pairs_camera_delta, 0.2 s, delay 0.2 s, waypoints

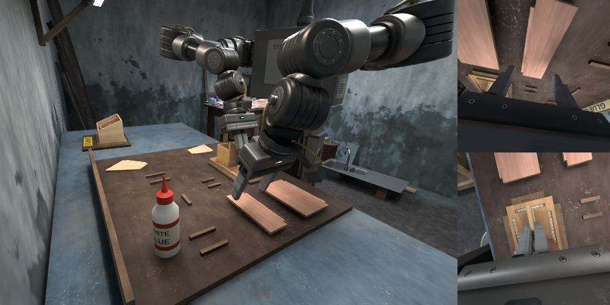R 46 6 653, 19 98 -3, -83 15 -54, 5. L 47 78 472, -29 73 63, -82 15 -55, 67. Base. Camera 292, 5 -94 -33

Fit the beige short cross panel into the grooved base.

R: position x=+0 y=+2 z=+1 rotation rx=+0.0 ry=-0.2 rz=+0.2 grip=-5 | L: position x=-8 y=+20 z=+17 rotation rx=+0.0 ry=+0.3 rz=+0.0 | base forward=+0 left=+0 turn_left=+0.1
